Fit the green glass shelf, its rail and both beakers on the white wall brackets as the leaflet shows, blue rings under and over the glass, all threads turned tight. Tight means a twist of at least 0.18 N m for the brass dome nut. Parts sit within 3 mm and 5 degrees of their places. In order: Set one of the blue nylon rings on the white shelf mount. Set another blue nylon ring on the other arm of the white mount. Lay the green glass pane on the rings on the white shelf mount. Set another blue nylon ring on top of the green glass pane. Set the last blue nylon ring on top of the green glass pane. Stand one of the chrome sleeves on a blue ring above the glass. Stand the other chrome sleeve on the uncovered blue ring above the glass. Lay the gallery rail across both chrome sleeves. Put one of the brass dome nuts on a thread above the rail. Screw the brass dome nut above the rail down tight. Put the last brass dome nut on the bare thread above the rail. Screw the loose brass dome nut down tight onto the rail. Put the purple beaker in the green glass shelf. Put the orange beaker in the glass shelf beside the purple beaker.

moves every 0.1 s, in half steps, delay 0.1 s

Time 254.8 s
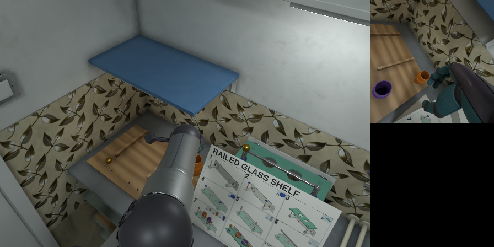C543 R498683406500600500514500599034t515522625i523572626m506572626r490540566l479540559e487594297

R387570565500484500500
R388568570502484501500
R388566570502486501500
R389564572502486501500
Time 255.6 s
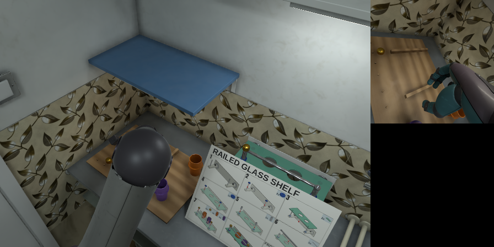C543 R464704428500600499499501600034t515522625i523572626m506572626r490540566l479540559e479595331

R383556571503490499500e422530607
R382554570502490501500e416534600
R380554567502490501500e413540595
R377554564502490501500
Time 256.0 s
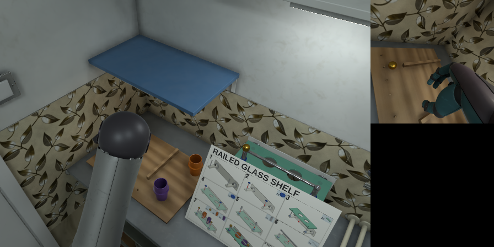C543 R446713440500600499494501600034t515522625i523572626m506572626r490540566l479540559e469600348

R375552557503490499500
R375552551501490498500
R387552540501490498500
R408552530
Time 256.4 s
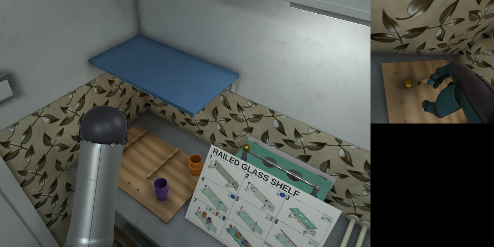C543 R427722449500600500488500599034t515522625i523572626m506572626r490540566l479540559e455607361

R440546516
R468536506502498501500
R487522500
hold
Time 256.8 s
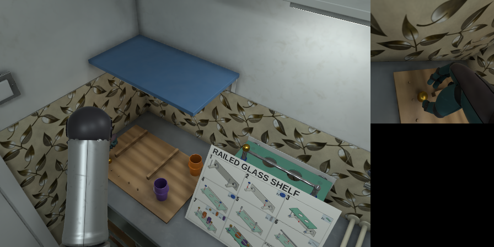C543 R417729452500600500486501599034t515522625i523572626m506572626r490540566l479540559e445613368

R499504497
hold
hold
hold
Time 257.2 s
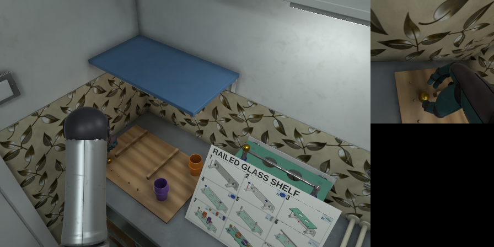C543 R417730452500600500486500599034t515522625i523572626m506572626r490540566l479540559e443613368

hold
hold
hold
R501498496
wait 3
R505508497
R508518496
R508532494
R506540496
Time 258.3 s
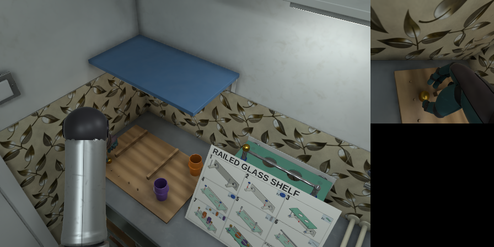C543 R418731452500600500486500599034t515522625i523572626m506572626r490540566l479540559e442614369

R504536495
R503528497
hold
hold
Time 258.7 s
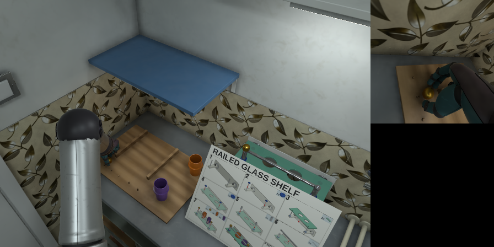C543 R418737452500600500486500599034t515522625i523572626m506572626r490540566l479540559e437616370

hold
hold
Rt500507500i500493500m500494500
hold
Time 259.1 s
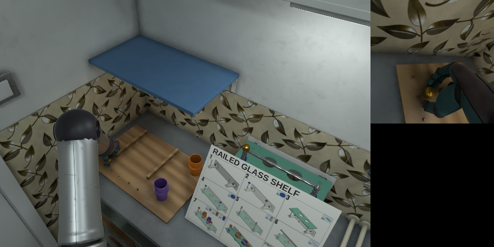C543 R419738452500600500486500599034t515522625i523571626m506572626r490540566l479540559e436617371

Rt500506500i500493500m500494500
Rt500505500i500493500m500494500
Rt500500499i500498500m500494500
Ri500499499m500494499
